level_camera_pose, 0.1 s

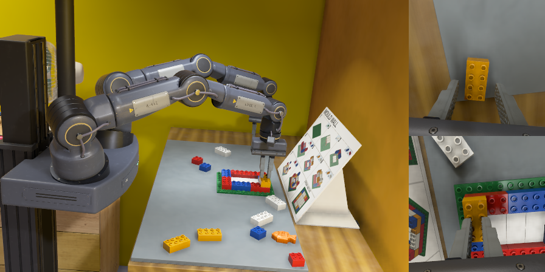R 246 593 1418, 0 100 0, -100 0 2, 13. L 279 605 1826, 0 100 0, -97 0 24, 48. Base. Camera 666, 2 32 95, 100 -7 0
R562648604500600500400500502013 L570651707500600500403500524048 B500500500

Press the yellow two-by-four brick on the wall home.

R561652604500600500400500502013
